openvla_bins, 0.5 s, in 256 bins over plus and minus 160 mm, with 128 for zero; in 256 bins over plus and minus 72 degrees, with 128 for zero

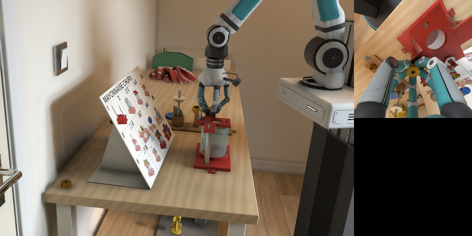R 119 -33 1389, -5 94 34, -99 -10 13, 24, tips 0 -20 147, 19 -6 147, 12 16 147, -12 16 147, -18 -6 146. Base. Camera 1433, 5 -94 -34

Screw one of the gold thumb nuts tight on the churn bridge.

128 128 128 123 222 162 14 128 128 128 128 128 128 128 128 128 129 129 128 128 128 128 128 128 128
